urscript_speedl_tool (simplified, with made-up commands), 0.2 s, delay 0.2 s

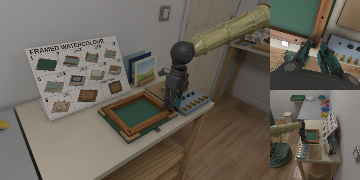R 188 451 637, 0 100 0, 78 0 62, 28. Camera 1316, 3 52 85, 100 -5 0

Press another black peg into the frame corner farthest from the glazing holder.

speedl(in_tool([0.053, 0.204, -0.003, 0.00, 0.00, 0.00]), a=5)
rq_move(191)
